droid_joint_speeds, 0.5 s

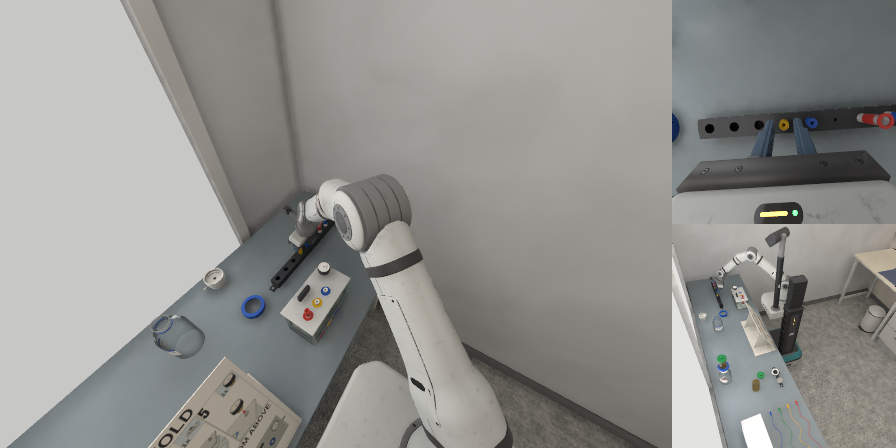R joints -59 49 86 20 29 -48, 372 602 75, 0 33 -94, 100 2 1, 27. Torso joints 523. Base. Head 33 46. Camera -8 193 755, 59 37 -72, 54 -84 0

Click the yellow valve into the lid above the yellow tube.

[0.00, 0.10, 0.00, 0.05, -0.09, -0.04, 0.76, 0.000, 0.000, 0.000, 0.000, 0.00, 0.00]
